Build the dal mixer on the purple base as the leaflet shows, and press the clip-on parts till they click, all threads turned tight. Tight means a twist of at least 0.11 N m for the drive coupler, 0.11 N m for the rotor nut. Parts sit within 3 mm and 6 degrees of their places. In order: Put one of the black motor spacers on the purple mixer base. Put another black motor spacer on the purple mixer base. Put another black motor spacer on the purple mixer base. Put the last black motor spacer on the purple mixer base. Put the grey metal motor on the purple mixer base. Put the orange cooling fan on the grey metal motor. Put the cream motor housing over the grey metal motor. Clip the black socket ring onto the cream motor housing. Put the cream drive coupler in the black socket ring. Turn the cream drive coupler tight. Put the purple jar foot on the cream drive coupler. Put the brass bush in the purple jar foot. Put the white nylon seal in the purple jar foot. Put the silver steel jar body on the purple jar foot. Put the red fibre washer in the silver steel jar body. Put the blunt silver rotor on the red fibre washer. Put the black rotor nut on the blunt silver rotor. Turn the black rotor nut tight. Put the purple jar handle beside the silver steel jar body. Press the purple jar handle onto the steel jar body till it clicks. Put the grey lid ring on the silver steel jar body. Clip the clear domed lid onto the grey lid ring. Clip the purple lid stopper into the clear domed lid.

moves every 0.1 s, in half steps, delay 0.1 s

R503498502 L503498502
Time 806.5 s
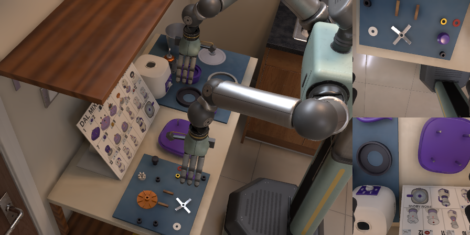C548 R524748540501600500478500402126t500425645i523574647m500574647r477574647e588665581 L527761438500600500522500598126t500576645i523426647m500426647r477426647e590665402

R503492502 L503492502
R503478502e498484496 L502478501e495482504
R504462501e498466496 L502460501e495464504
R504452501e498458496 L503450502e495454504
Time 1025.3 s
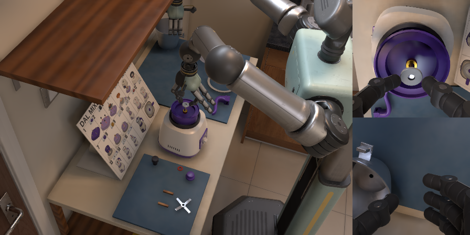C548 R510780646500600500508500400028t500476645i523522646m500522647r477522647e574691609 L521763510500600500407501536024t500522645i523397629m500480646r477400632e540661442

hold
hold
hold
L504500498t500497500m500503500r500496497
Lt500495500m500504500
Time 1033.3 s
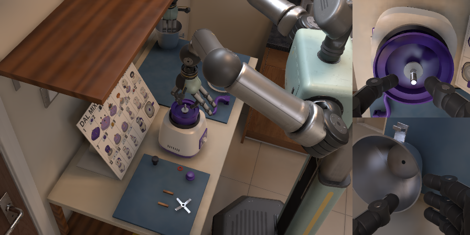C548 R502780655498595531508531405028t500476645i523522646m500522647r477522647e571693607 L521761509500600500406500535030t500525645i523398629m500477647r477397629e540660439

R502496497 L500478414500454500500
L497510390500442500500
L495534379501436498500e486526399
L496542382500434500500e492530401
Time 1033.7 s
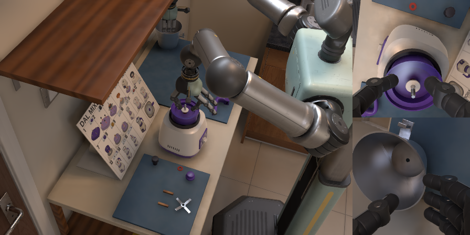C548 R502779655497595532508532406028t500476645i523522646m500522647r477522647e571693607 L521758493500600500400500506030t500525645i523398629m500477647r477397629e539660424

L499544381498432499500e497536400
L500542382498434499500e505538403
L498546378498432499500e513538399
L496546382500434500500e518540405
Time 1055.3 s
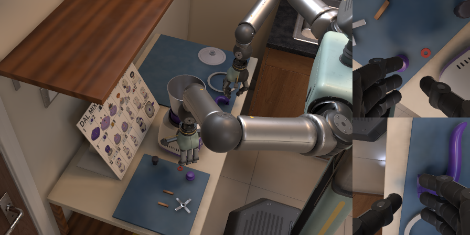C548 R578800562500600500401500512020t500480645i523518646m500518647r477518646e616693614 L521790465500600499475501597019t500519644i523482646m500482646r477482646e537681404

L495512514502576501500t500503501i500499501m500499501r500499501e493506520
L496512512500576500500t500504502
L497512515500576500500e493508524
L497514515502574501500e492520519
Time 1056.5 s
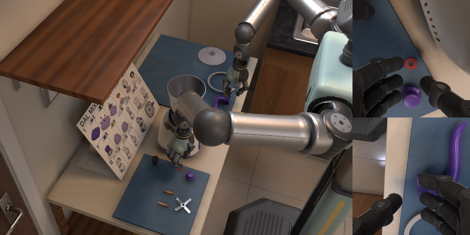C548 R578800562500600500401500512020t500480645i523518646m500518647r477518646e616693614 L518803472500600500580500561019t500519645i523482647m500482646r477483647e533688413

L501506498
L501516498
L502532497
L501544496
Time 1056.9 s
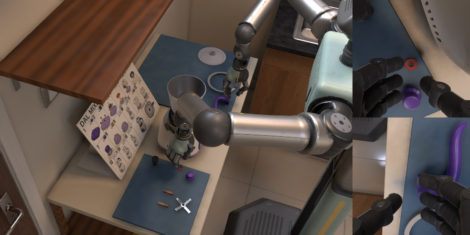C548 R578800562500600500401500512020t500480645i523518646m500518647r477518646e616693614 L518805472500600500579500561019t500519645i523482647m500482646r477483647e533689414

L501546496
L502538497
L504524498
L503512500
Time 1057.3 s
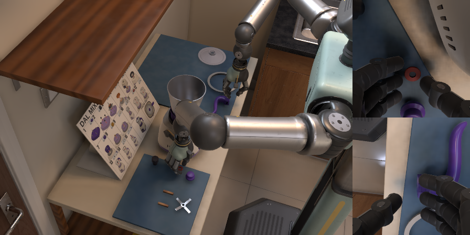C548 R578800562500600500401500512020t500480645i523518646m500518647r477518646e616693614 L518815472500600500579500561019t500519645i523482647m500482646r477483647e532695415

hold
L501498498
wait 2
L501500498
L501504498
L501498498
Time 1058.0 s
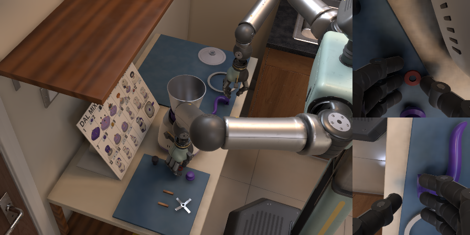C548 R578800562500600500401500512020t500480645i523518646m500518647r477518646e616693614 L518816472500600500579500561019t500519645i523482647m500482646r477483646e532696416

L503498500
hold
hold
hold
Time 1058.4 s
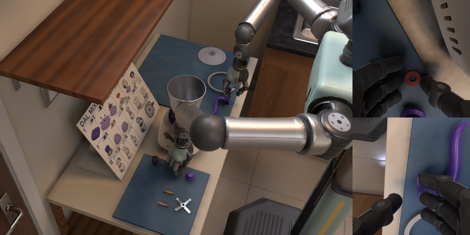C548 R578800562500600500401500512020t500480645i523518646m500518647r477518646e616693614 L518816472500600500579500561019t500520645i523482647m500482646r477482647e532696416

hold
Lt500499500i500501500
Lt500496500i500504500m500504500r500504500
Lt500495500i500505500m500505500r500505500
Lt500495500i500505500m500505500r500505500
Lt500495500i500505500m500505500r500505500
Lt500495500i500505500m500505500r500505500
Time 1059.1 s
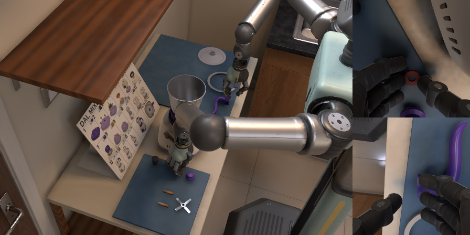C548 R578800562500600500401500512020t500480645i523518646m500518647r477518646e616693614 L518816472500600500579500561012t500516645i523487647m500486647r477486647e532696416

Lt500495500i500505500m500505500r500505500
Lt500495500i500505500m500506500r500506500
L501502498t500501500i500505500m500506500r500506500
L501502498t500498499i500500499m500502499r500501499
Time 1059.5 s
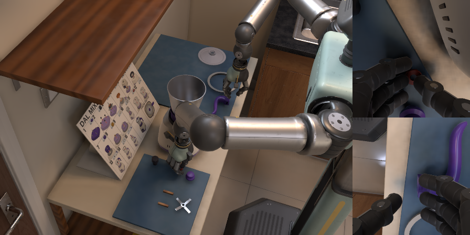C548 R578800562500600500401500512020t500480645i523518646m500518647r477518646e616693614 L518816472500600500579500561004t500512646i523493647m500490647r477492647e532696416

Lt500495498i500501499m500503498r500501499
Lt500492497i500501499m500503498r500501499
L502500497t500492497r500501499
hold
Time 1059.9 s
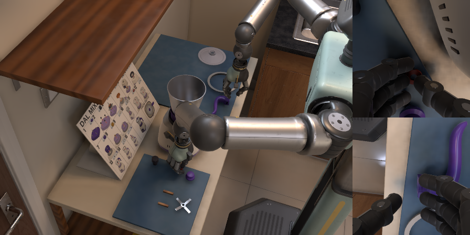C548 R578800562500600500401500512020t500480645i523518646m500518647r477518646e616693614 L519816472500600500579500561004t500512645i523494646m500490647r477494646e532696415

hold
Rt500499500i500501500m500501500r500501500 L501488498
Rt500496500i500505500m500505500r500505500 L501474498
Rt500492500i500508500m500508500r500508500 L501450498
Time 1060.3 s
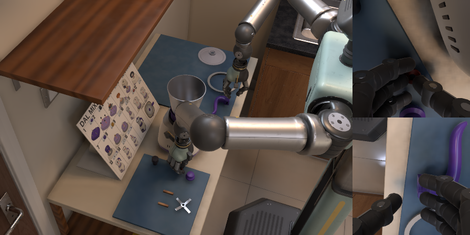C548 R578800562500600500401500512020t500480645i523518646m500518647r477518646e616693614 L519815472500600500579500561004t500510645i523495646m500489647r477495645e532696415

Rt500490500i500510500m500510500r500510500 L501432498
L503420500
L503414500
Rt500498500 L501412498
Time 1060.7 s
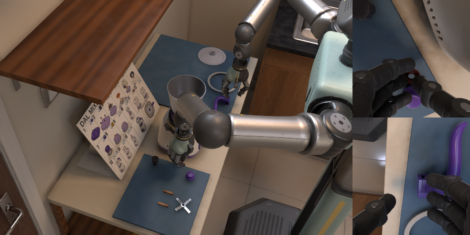C548 R578800562500600500401500512038t500471645i523527647m500527647r477527646e616693614 L519802472500600500579500561004t500510645i523495646m500488648r477495645e534688412

L501414498
L501414498497500500500
L503414500e518450496
L503410500e521448495
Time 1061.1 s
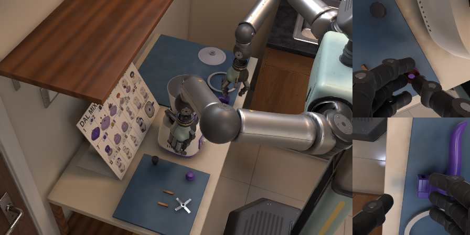C548 R578800562500600500401500512041t500470645i523529647m500529647r477529646e616693614 L518781472500600500579500561004t500510645i523495646m500488648r477495645e538674408

L503410502500498500500e522452496
L502404514500494500500
L503394524498492499500
L505388538498488499500e526440536
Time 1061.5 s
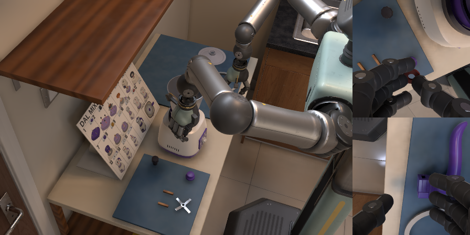C548 R578800562500600500401500512041t500470645i523529647m500529647r477529646e616693614 L519763473499600500578500563004t500510645i523495646m500488648r477495645e542666407

L507392549500484500500e535430552
L507408569500478500500e533436575
L508428592500470500500e528450599
L508460609498466499500e513478612
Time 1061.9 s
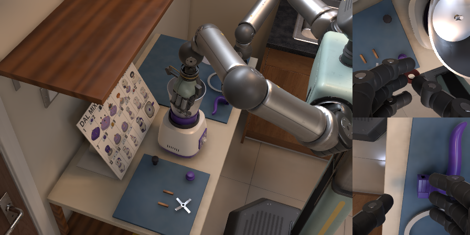C548 R578800562500600500401500512041t500470645i523529647m500529647r477529646e616693614 L519741484500600500570500572004t500510645i523495646m500488648r477495645e549652417

L510488607500466500500e501504609
L507522576500474500500
L505548535502486501500
L503546507
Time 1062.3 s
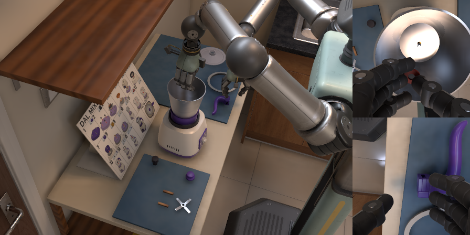C548 R578800563500600500401500512041t500470645i523529647m500529647r477529646e616693614 L521737506500600499551501586004t500510645i523495646m500488648r477495645e551651438

L501528496
L501512496
L504504498500500500500
hold
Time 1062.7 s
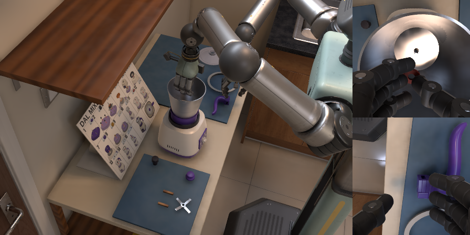C548 R578800562500600500401500512041t500470645i523529647m500529647r477529646e616693614 L521744507500600500549500587004t500510645i523495646m500488648r477495645e548655439

hold
hold
hold
R501498496 L502498494
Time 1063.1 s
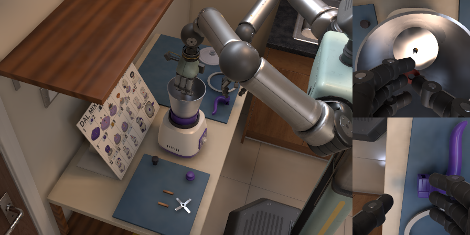C548 R578800562500600500401500512041t500470645i523529647m500529647r477529646e616693614 L521745507500600499549501587004t500510645i523495646m500488648r477495645e548655439

R501498496 L500498493
hold
hold
hold
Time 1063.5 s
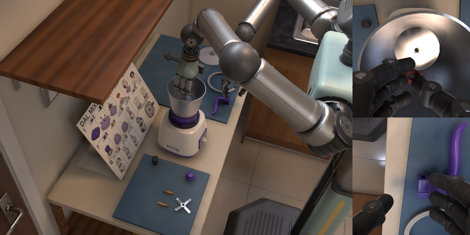C548 R578800562500600500401500512041t500470645i523529647m500529647r477529646e616693614 L521745507500600499549501587004t500510645i523495646m500488648r477495645e548655438

L503508500
R502498497 L502520504
L500540507
L499554509
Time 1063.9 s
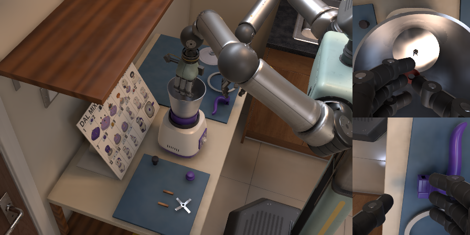C548 R578800562500600500401500512041t500470645i523529647m500529647r477529646e616693614 L521749508500600499549501587004t500510645i523495646m500488648r477495645e546657440

L501556506
L500544500
L502530497
L502518497
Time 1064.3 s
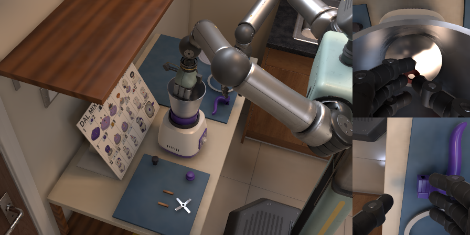C548 R578800562500600500401500512041t500470645i523529647m500529647r477529646e616693614 L520760509500600499549501587004t500510645i523495646m500488648r477495645e543663442

L502506497
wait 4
L501498498
hold
hold
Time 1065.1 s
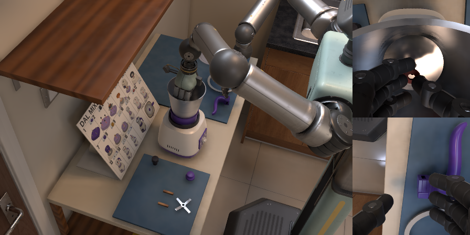C548 R578800562500600500401500512041t500470645i523529647m500529647r477529646e616693614 L520761509500600499549501587004t500510645i523495646m500488648r477495645e543664442

hold
L504502498
L504506498503500500500
L501510498
L502510497
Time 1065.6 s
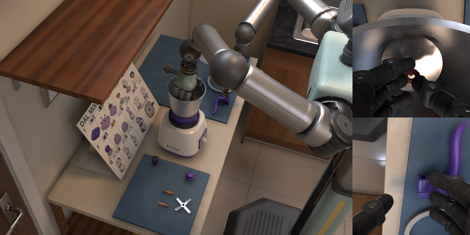C548 R578800562500600500401500512041t500470645i523529647m500529647r477529646e616693614 L520762509500600500549500587004t500510645i523495646m500488648r477495645e542665441

L502510497
L501510498
L501508498
hold
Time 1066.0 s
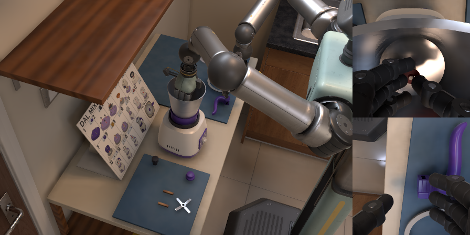C548 R578800562500600500401500512041t500470645i523529647m500529647r477529646e616693614 L521764509500600500549500587004t500509645i523495646m500488648r477495645e542666442

hold
hold
Lt500496498i500499500m500506498r500499500
Lt500501499i500496500m500502498r500496501
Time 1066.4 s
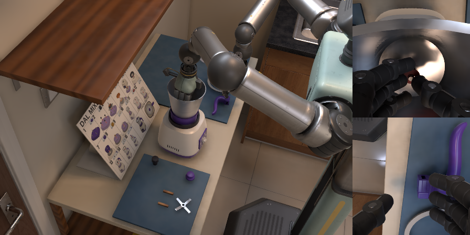C548 R578800562500600500401500512041t500470645i523529647m500529647r477529646e616693614 L520764510500600500549500587004t500509644i523495646m500488648r477495645e542666442

Lt500505500i500492501m500499499r500492501
Lt500506501i500492501m500498499r500492501
hold
hold
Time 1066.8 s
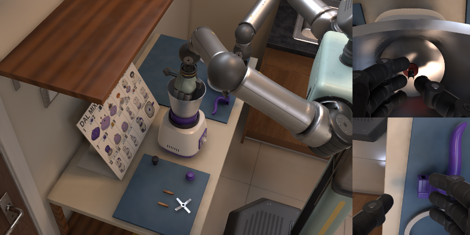C548 R578800562500600500401500512041t500470645i523529647m500529647r477529646e616693614 L520764510500600500549500587009t500513645i523488646m500487647r477488646e542666442

L502490497
L502478497t500501500
L502452497
L501426496
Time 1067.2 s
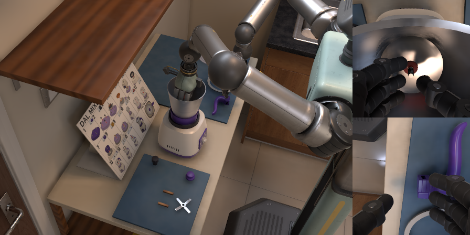C548 R578800562500600500401500512041t500470645i523529647m500529647r477529646e616693614 L520759510500600501549500587012t500515645i523486647m500486647r477486646e543663441

L502410494500498500500
L503400492500494500500
L502416472498474499500e530454485
L502448442500446497500e520464458
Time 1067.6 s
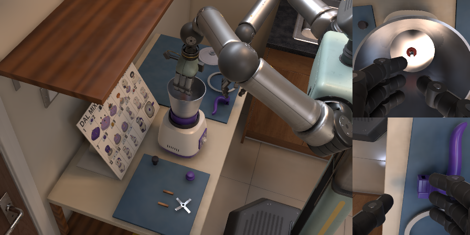C548 R578800562500600500401500512041t500470645i523529647m500529647r477529646e616693614 L521740507500600500541500591012t500516645i523486647m500486647r477486646e549653438

L501476422500428497500e503486433
L500490417502422497500e502492428
L502498418501420496500e502500428
L503498419500420497500e498510427
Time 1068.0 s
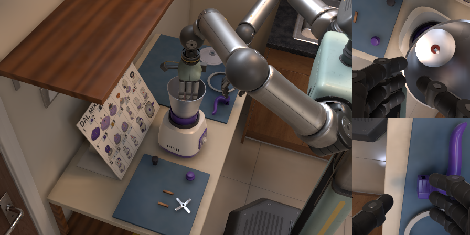C548 R578800562500600500401500512041t500470645i523529647m500529647r477529646e616693614 L521737491502600502486498599012t500516645i523486647m500486647r477486646e550650421

L506518423500422497500e489526426
L504546422501422496500e483540427
L502574421499420494500
L501588422499422494500
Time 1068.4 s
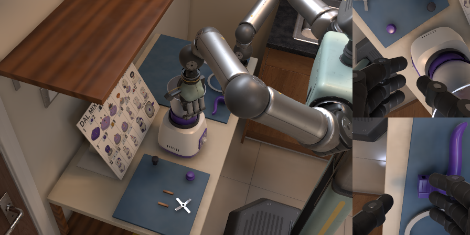C548 R578800562500600500401500512041t500470645i523529647m500529647r477529646e616693614 L521746474503600503433500575012t500516645i523486647m500486647r477486646e548658404

L502598421499420494500
L503596424498422496500
L504596422498422496500
L504598422497422493500
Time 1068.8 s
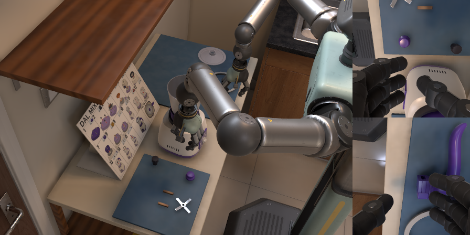C548 R578800562500600500401500512041t500470645i523529647m500529647r477529646e616693614 L521768457505600504403504524012t500516645i523486647m500486647r477486646e545674389

L503598424497422493500
L503602424496420495500
L503598426496422495500
L503594426496426495500
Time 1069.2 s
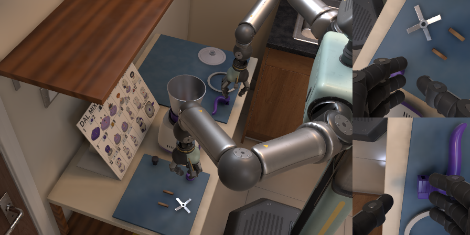C548 R578800562500600500401500512041t500470645i523529647m500529647r477529646e616693614 L522790440507600505407509465012t500516645i523486647m500486647r477486646e548689376

L502574442498442496500
L503550461500460497500e513540475
L502526480500478500500e509526484
hold
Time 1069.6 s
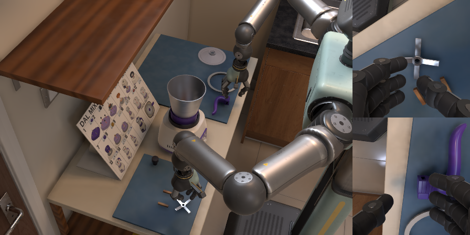C548 R578800561500600500401500512041t500470645i523529647m500529647r477529646e616693614 L522803431508599507423510437012t500516645i523486647m500486647r477486646e551698370

hold
hold
L503498500
hold
hold
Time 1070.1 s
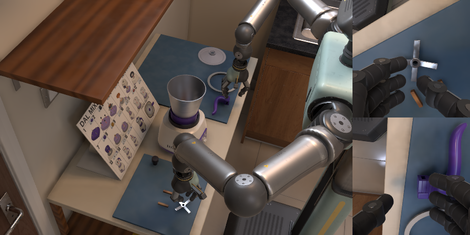C548 R578800562500600500401500512041t500470645i523529647m500529647r477529646e616693614 L522803431507600507423510437012t500516645i523486647m500486647r477486646e551698370

L503498502
hold
hold
hold
L503494500500508500500t500502500i500498500m500498500r500498500
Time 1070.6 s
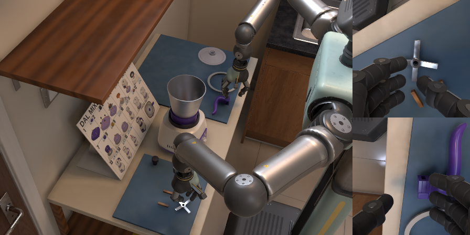C548 R578800562500600500401500512041t500470645i523529647m500529647r477529646e616693614 L522803431507600507423510437012t500516645i523486647m500486647r477486646e551698370

L503492500500520500500t500503500i500497500
L502492501499540502500m500498500r500498500
L502494501498558503500
L500496503498572503500
